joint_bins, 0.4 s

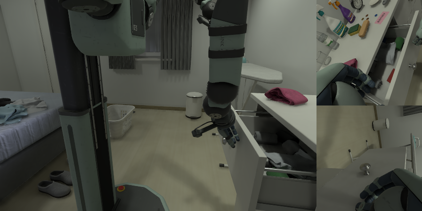R joints 96 5 9 100 -34 23 -117, 454 -53 761, 50 0 -87, -4 100 -2, 6, tips 13 30 105, 17 49 105, 4 49 105, -10 48 102. L joints 161 31 4 129 11 -11 -39, 417 227 1025, -21 -1 -98, -89 41 18, 33, tips 12 -17 105, 17 -62 105, 3 -62 106, -10 -62 102. Torso joints 764. Base. Camera 320 -607 1066, -19 93 -32, 98 20 0

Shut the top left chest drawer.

111 125 128 80 119 130 118 19 128 128 128 128 128 128 128 128 128 128 128 128 128 128 128 128 128 128 128 103 128 128 128 128 128 128 128 128 128 128 128 128 128 128 128 128
